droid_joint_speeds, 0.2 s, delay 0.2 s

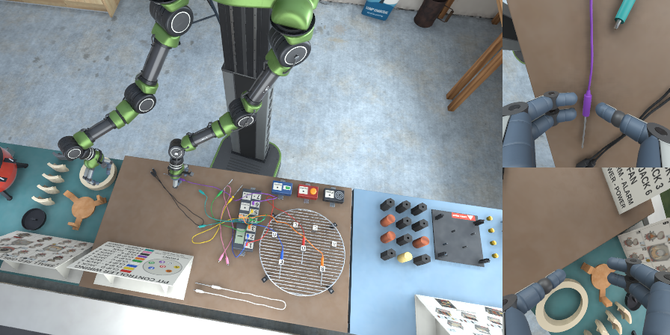R joints 31 34 57 5 -113 -24, 612 -471 1016, 40 16 -90, 90 -21 37, 55, tips 0 -36 134, 12 36 135, -12 36 135. L joints -52 23 51 -35 -55 -112, 446 -171 872, -7 0 -100, 100 1 -7, 23, tips 0 21 129, 12 -20 131, -12 -19 131. Torso joints 823. Base. Camera 915 372 2389, -39 -14 -91, -33 94 0

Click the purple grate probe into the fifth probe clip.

[0.00, 0.00, 0.01, 0.00, 0.00, 0.00, 0.56, 0.000, 0.000, 0.000, 0.000, 0.000, 0.000, 0.000, 0.000, 0.000, 0.00, 0.06, -0.21, -0.07, 0.12, 0.12, 0.82, 0.000, 0.000, 0.000, 0.000, 0.000, 0.000, 0.000, 0.000, 0.000, 0.000, 0.000, 0.000, 0.00]
